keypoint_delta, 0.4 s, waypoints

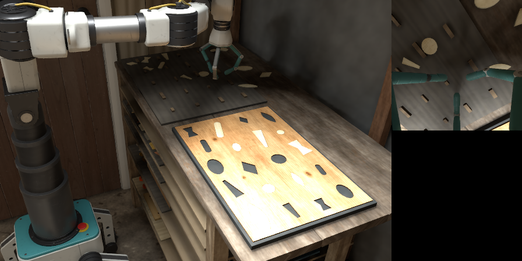R 85 682 1366, -3 100 2, 72 4 -70, 47, tips 0 -30 168, 26 15 168, -26 15 168. Base. Camera 716, 0 56 83, 100 0 0

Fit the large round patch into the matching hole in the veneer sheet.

R450512591500500499503500502t500500500i500500500m500500500
